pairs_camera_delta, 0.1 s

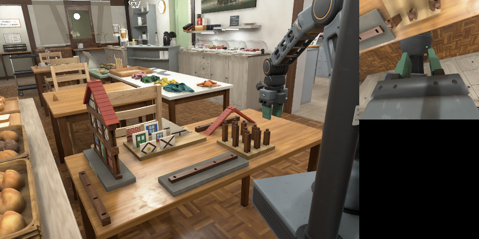R 363 -19 1002, 4 94 33, 90 -17 39, 40. Base. Camera 521, -4 -94 -33

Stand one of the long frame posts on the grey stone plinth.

position x=-50 y=+15 z=+23 rotation rx=-0.2 ry=-4.2 rz=-1.5
